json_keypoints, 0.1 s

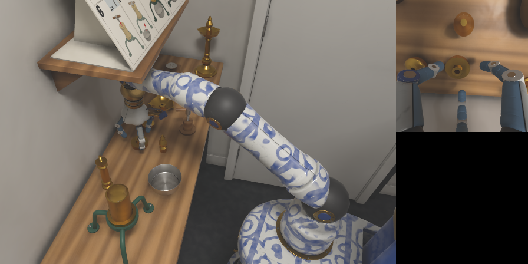R 655 -82 50, 3 -2 -100, 25 97 -1, 77, tips 0 -47 146, 40 23 146, -41 23 146. Base. Camera 209 516 773, 26 -68 -69, -92 -40 5
{"arm": {"points": [651.3, -79.7, 170.0, 642.7, -128.9, 50.5, 667.1, -34.8, 49.6], "thumb": [0.0, -46.6, 146.4], "index": [40.3, 23.1, 146.4], "middle": [-40.5, 23.3, 146.3]}, "base": [0.0, 0.0, 0.000]}

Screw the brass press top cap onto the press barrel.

{"arm": {"points": [654.1, -83.9, 165.8, 644.7, -132.6, 46.1, 669.2, -38.0, 45.6], "thumb": [0.0, -46.9, 146.4], "index": [40.7, 23.2, 146.5], "middle": [-40.9, 23.4, 146.3]}, "base": [-0.1, 0.1, 0.000]}
